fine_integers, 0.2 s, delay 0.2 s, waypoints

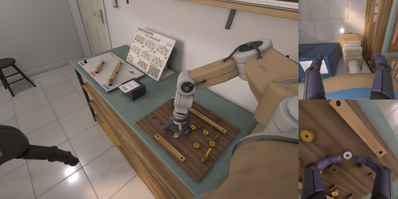R 315 -425 25, 0 0 -100, 71 70 0, 32, tips 0 -25 130, 0 24 131. L 283 48 351, -1 0 -100, 0 -100 0, 126, tips 0 75 146, 0 -74 147. Base. Head -40 42. Camera 81 -57 638, 57 -48 -67, -64 -77 0
31517,-42486,2521,-12175,-28960,-79,3226,0,-2487,12996,0,2399,13101,28282,4810,35054,-31380,-34,137,12610,0,7455,14602,0,-7401,14657,0,0,0,-6995,7348

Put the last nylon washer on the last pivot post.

31479,-42453,1742,-12047,-29100,-252,3183,0,-2484,12997,0,2408,13094,28252,4813,35065,-31408,-11,27,12610,0,7456,14602,0,-7401,14657,-53,-6,-1,-6850,7367
